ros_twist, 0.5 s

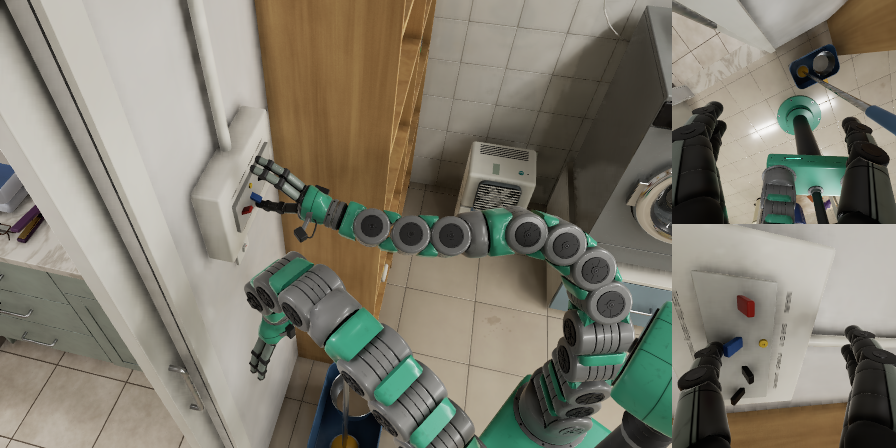R 729 83 1449, 90 39 17, -22 9 97, 126, tips 0 -77 145, 12 74 147, -12 74 147. L 559 214 1161, 0 0 -100, 0 -100 0, 126, tips 0 75 145, 12 -74 147, -12 -74 147. Camera 99 536 2242, 44 -47 -77, -73 -68 0

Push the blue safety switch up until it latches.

right_twist: {linear: {x: -0.008, y: -0.002, z: 0.037}, angular: {x: 0.01, y: 0.00, z: 0.00}}
right_gripper: {position: 0.126}
right_thumb: {thumb_x: 0.000, thumb_y: 0.000, thumb_z: 0.000}
right_index: {index_x: 0.000, index_y: 0.000, index_z: 0.000}
right_middle: {middle_x: 0.000, middle_y: 0.000, middle_z: 0.000}
left_twist: {linear: {x: 0.000, y: 0.000, z: 0.000}, angular: {x: 0.00, y: 0.00, z: 0.00}}
left_gripper: {position: 0.126}
left_thumb: {thumb_x: 0.000, thumb_y: 0.000, thumb_z: 0.000}
left_index: {index_x: 0.000, index_y: 0.000, index_z: 0.000}
left_middle: {middle_x: 0.000, middle_y: 0.000, middle_z: 0.000}
